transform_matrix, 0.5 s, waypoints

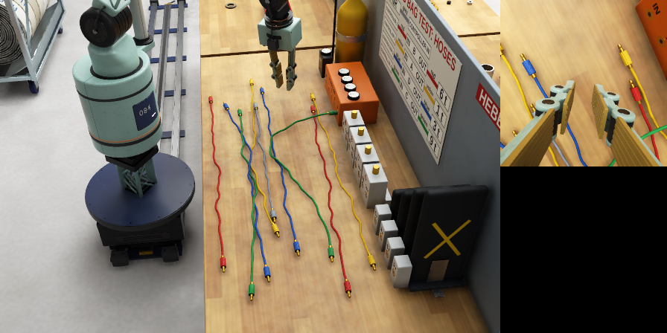R 651 171 894, 1 13 -99, 100 1 1, 28. Base. Camera 1419 -1261 1895, -41 64 -65, 86 51 -4
matrix: -0.011 1.000 0.009 0.651 0.991 0.010 0.134 0.171 0.134 0.010 -0.991 0.894; gripper: 0.028
base: 0.000 0.000 0.000

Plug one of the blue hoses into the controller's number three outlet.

matrix: -0.570 0.818 -0.081 0.544 0.810 0.576 0.113 0.197 0.139 -0.001 -0.990 0.883
